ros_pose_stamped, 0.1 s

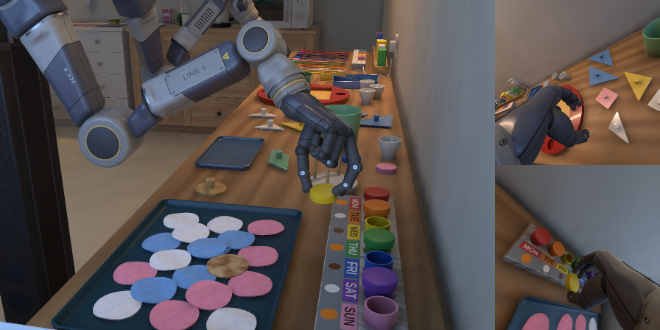R 602 -258 89, -1 -36 -93, 97 -22 7, 33, tips 15 22 124, 24 71 125, 6 70 125, -10 43 56, -22 42 51. L 380 480 143, 0 0 -100, -94 -35 0, 49, tips 15 -15 124, 24 -79 125, 6 -79 125, -10 -40 66, -21 -39 60. Base. Camera 650 -976 384, -21 91 -35, 98 22 -1
right_pose: {position: {x: 0.6015, y: -0.2578, z: 0.0888}, orientation: {x: 0.772, y: 0.609, z: -0.116, w: 0.139}}
right_gripper: {position: 0.0335}
right_thumb: {thumb_x: 0.0146, thumb_y: 0.0219, thumb_z: 0.1245}
right_index: {index_x: 0.0241, index_y: 0.0713, index_z: 0.1255}
right_middle: {middle_x: 0.0060, middle_y: 0.0695, middle_z: 0.1252}
right_ring: {ring_x: -0.0103, ring_y: 0.0428, ring_z: 0.0556}
right_little: {little_x: -0.0217, little_y: 0.0418, little_z: 0.0510}
left_pose: {position: {x: 0.3804, y: 0.4802, z: 0.1427}, orientation: {x: 0.821, y: -0.571, z: 0.001, w: 0.002}}
left_gripper: {position: 0.0486}
left_thumb: {thumb_x: 0.0148, thumb_y: -0.0151, thumb_z: 0.1244}
left_index: {index_x: 0.0241, index_y: -0.0785, index_z: 0.1251}
left_middle: {middle_x: 0.0059, middle_y: -0.0788, middle_z: 0.1252}
left_ring: {ring_x: -0.0098, ring_y: -0.0401, ring_z: 0.0660}
left_little: {little_x: -0.0210, little_y: -0.0394, little_z: 0.0598}
base: {forward: 0.0000, left: 0.0000, turn_left: 0.000}

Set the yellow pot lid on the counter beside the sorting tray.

right_pose: {position: {x: 0.5692, y: -0.2156, z: 0.0845}, orientation: {x: 0.765, y: 0.615, z: -0.127, w: 0.144}}
right_gripper: {position: 0.0187}
right_thumb: {thumb_x: 0.0161, thumb_y: 0.0346, thumb_z: 0.1223}
right_index: {index_x: 0.0229, index_y: 0.0624, index_z: 0.1235}
right_middle: {middle_x: 0.0060, middle_y: 0.0654, middle_z: 0.1241}
right_ring: {ring_x: -0.0107, ring_y: 0.0424, ring_z: 0.0561}
right_little: {little_x: -0.0212, little_y: 0.0417, little_z: 0.0510}
left_pose: {position: {x: 0.3803, y: 0.4800, z: 0.1427}, orientation: {x: 0.821, y: -0.571, z: 0.001, w: 0.002}}
left_gripper: {position: 0.0485}
left_thumb: {thumb_x: 0.0149, thumb_y: -0.0150, thumb_z: 0.1244}
left_index: {index_x: 0.0242, index_y: -0.0790, index_z: 0.1255}
left_middle: {middle_x: 0.0064, middle_y: -0.0790, middle_z: 0.1256}
left_ring: {ring_x: -0.0099, ring_y: -0.0402, ring_z: 0.0653}
left_little: {little_x: -0.0216, little_y: -0.0394, little_z: 0.0593}
base: {forward: 0.0002, left: -0.0001, turn_left: 0.000}
